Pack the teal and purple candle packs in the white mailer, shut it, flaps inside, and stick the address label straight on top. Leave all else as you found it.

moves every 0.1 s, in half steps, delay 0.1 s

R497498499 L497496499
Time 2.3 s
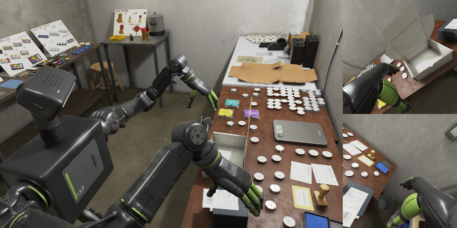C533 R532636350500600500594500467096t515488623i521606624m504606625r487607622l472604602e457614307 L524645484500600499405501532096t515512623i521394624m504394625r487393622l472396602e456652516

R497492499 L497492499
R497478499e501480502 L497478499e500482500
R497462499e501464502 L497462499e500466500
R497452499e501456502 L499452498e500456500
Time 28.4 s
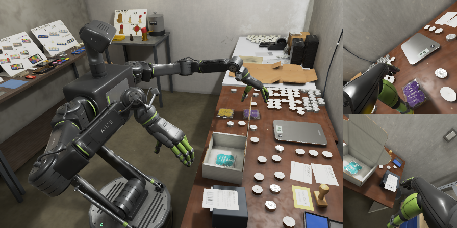C533 R493634393500600500592500461096t515488623i521606624m504606625r487607622l472604602e414617361 L597670531503600500402503522096t515512623i521395624m504394625r487393621l472396602e509636577

L496562500
L496552502
L497546499
L497540499
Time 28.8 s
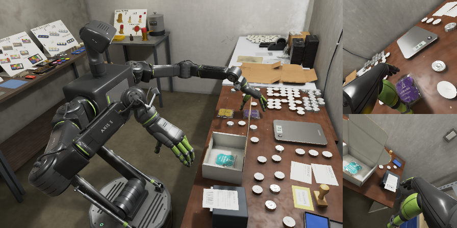C533 R493634393500600500592500461096t515488623i521606624m504606625r487607622l472604602e414617361 L597684531503600500402503522096t515512623i521395624m504394625r487393621l472396602e508640578

L497534499
L498524501
L498512501
hold
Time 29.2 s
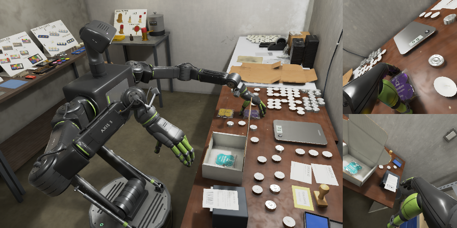C533 R493634393500600500592500461096t515488623i521606624m504606625r487607622l472604602e414617361 L597690530503600500402503522096t515512623i521395624m504394625r487393621l472396602e507643577

L498506501
Lt500490502i500505501m500507500r500506500l500504502
Li500512501m500513500r500512500l501509505
Li500513501r500512500
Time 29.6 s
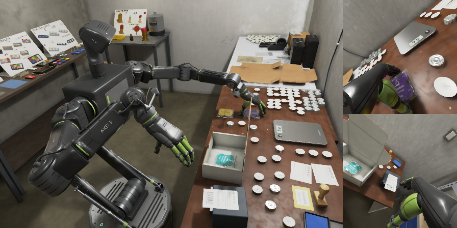C533 R493634393500600500592500461096t515488623i521606624m504606625r487607622l472604602e414617361 L597690530503600500402503522096t515512623i521398625m504395625r487396622l472398604e507643577

Lt500490502i500504500m500507501r500505500
Lt500491501i500503500m500506501r500505500
Lt500494502i500501500m500502501r500505500l500504502
Lt500490502i500504500m500503500
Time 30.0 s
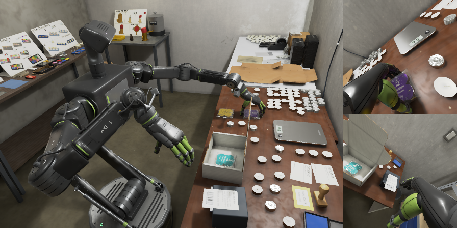C533 R493634393500600500592500461096t515488623i521606624m504606625r487607622l472604602e414617361 L597690530503600500402503522088t515508623i521406626m504404625r487406622l473405607e507642577

Lt500485503i500505501m500504501r500501500
L496506502t500484502m500504500r500501500
L496488502r500502500
L498466501i500506500
